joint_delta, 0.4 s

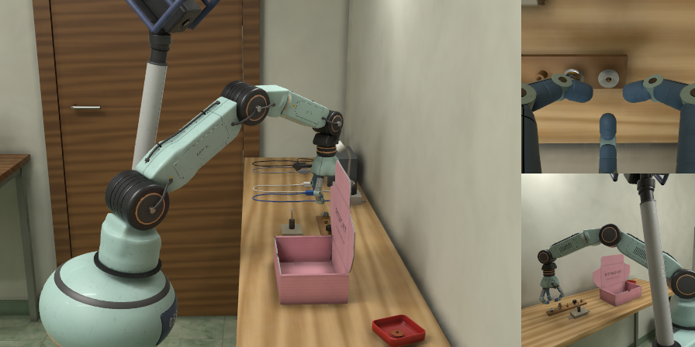R joints -48 43 61 -9 68 -16, 417 466 66, 1 1 -100, 40 91 1, 33, tips 0 -25 132, 21 12 133, -21 12 133. Torso joints 162. Base. Camera 394 -1421 681, -9 96 -27, 100 9 0

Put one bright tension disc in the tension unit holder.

R502508508499483501499t500500500i499500500m500500500 B500500500
